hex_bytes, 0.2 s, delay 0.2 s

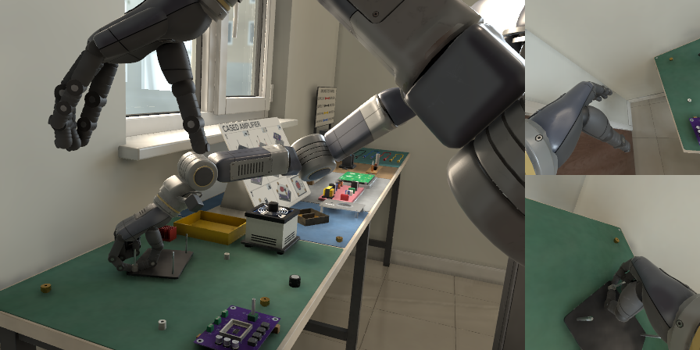R -236 382 814, -7 100 0, -92 -7 -39, 2, tips 18 34 106, 19 57 108, 7 45 63, -10 42 56, -22 42 51. L -116 60 421, 0 100 0, 100 0 -2, 96, tips 15 12 123, 21 -106 124, 4 -106 125, -13 -107 122, -28 -104 102. Base. Camera 386, 1 21 98, 100 -5 0

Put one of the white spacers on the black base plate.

800800800800800800DEA8007CD8037F58477FF8007F28408027F881B7F97EC830800800800800800800000800800800800800800800800800800800800800800800800800800
